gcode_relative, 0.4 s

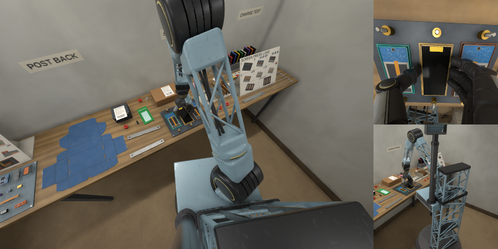R 594 135 38, 0 -1 -100, 34 -94 1, 67, tips 0 -47 176, 30 43 178, 0 43 178, -30 42 178. Base. Camera 8 194 805, 52 -7 -85, -14 -99 0

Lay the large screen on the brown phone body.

G91 G1 X0.2 Y-1.1 Z28.5 A0.0 B0.0 C0.0 S63.9
M100 (thumb) 0.0 1.2 0.0
M100 (index) 0.0 -0.9 0.2
M100 (middle) 0.0 -0.9 0.2
M100 (ring) 0.0 -0.9 1.0
